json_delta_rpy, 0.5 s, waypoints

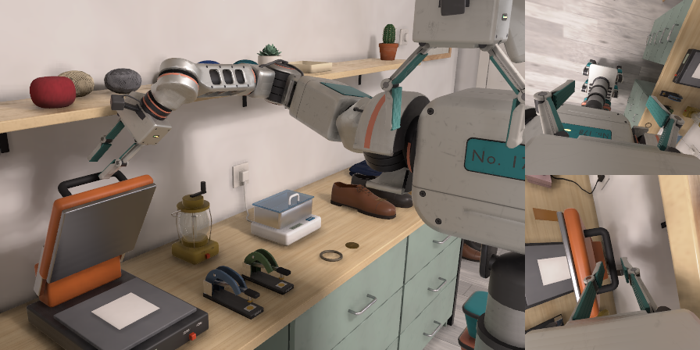R 391 -796 397, 34 -63 -70, 0 -74 67, 38. L 337 -64 551, 0 0 -100, 0 -100 0, 144. Camera 980 161 697, -73 -61 -29, -64 77 0

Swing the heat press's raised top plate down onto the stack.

{"right": {"position": {"x": 18.0, "y": -29.3, "z": -34.4}}, "left": {"position": {"x": -0.1, "y": 0.0, "z": 0.0}}}
